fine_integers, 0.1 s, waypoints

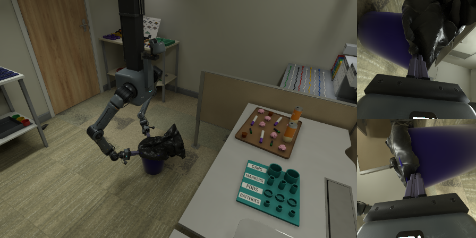R 75 -179 253, 64 75 -17, -12 -12 -99, 2. L 68 43 253, 70 -66 -27, 20 -18 96, 2. Base. Camera 915 -1366 1581, -30 77 -56, 92 39 4
7467,-17939,25314,-16565,6227,-5147,155,6838,4321,25283,17293,7464,5560,162,0,0,0

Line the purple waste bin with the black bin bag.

6454,-17209,24920,-16379,6986,-5873,0,5964,3358,24826,17015,7737,6069,0,16,-24,9
